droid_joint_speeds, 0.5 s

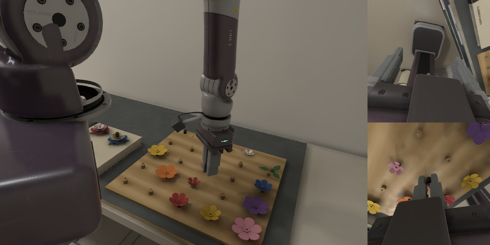R joints 72 36 41 97 1 6 19, 162 -494 85, 0 0 -100, -100 2 0, 11. L joints -29 19 12 119 0 30 29, 349 29 276, 0 0 -100, 0 -100 0, 94. Torso joints 843. Base. Camera -285 -218 469, 82 -36 -44, -39 -92 4

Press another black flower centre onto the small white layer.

[-0.66, -0.17, -0.03, 0.17, 0.00, 0.04, 0.66, 1.00, 0.00, 0.00, 0.00, 0.00, 0.00, 0.00, 0.01, 0.00, 0.000, 0.000, 0.000, 0.000]
